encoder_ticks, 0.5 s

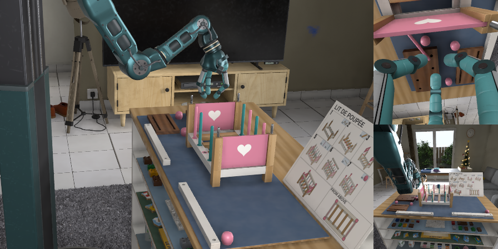R joints -31 25 98 -25 -97 -140, 480 205 185, -9 5 -100, -95 30 10, 30, tips 0 -23 152, 20 12 152, -20 12 152. Torso joints 745. Base. Camera 466 -1671 795, -3 93 -36, 100 5 4
1691,2329,3166,1766,942,459,30,0,-23,152,20,12,152,-20,12,152,745,0,0,2048

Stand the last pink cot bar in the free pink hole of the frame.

1630,2367,2888,1778,1162,559,30,0,-23,152,20,11,152,-20,11,152,745,0,0,2048
